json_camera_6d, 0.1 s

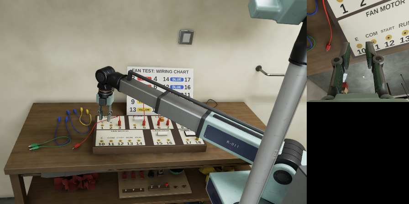R -241 76 1324, -10 88 46, 98 16 -9, 28. Base. Camera 884, 9 -87 -49
{"arm": {"position": [-0.241, 0.076, 1.324], "rotation": [0.155, -0.447, 0.881, 0.983, 0.159, -0.092], "gripper": 0.028}, "base": [0.000, 0.000, 0.000]}

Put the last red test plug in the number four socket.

{"arm": {"position": [-0.274, 0.083, 1.329], "rotation": [0.316, -0.102, 0.943, 0.925, 0.255, -0.283], "gripper": 0.028}, "base": [0.000, 0.000, 0.000]}
